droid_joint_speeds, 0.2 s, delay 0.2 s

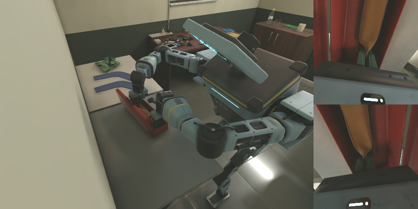R joints 119 74 -94 114 85 -82 -59, 461 -388 24, 6 0 -100, 98 16 6, 6. L joints 118 -11 -93 83 81 -78 13, 426 -180 24, 10 -16 -98, -98 -16 -7, 7. Torso joints 353. Base. Camera 730 409 719, -35 -69 -64, -89 46 -1

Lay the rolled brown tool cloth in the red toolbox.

[0.02, -0.06, 0.02, -0.14, 0.10, -0.08, -0.08, 0.78, -0.02, 0.06, 0.05, -0.01, 0.08, 0.00, -0.09, 0.78, 0.000, 0.000, 0.000, 0.00]
